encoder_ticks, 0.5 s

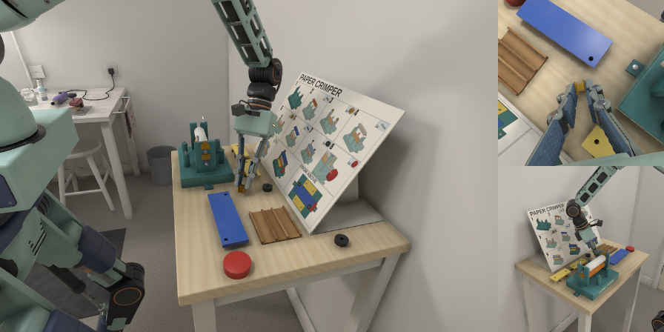R joints -6 56 16 89 -31 64 -14, 480 61 38, -28 -35 -89, -79 62 0, 16. Torso joints 392. Base. Camera 329 -490 399, 25 84 -49, 96 -27 2
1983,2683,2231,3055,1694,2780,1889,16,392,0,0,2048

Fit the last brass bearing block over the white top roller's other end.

1996,2512,2368,3212,1637,2703,1622,11,392,0,0,2048
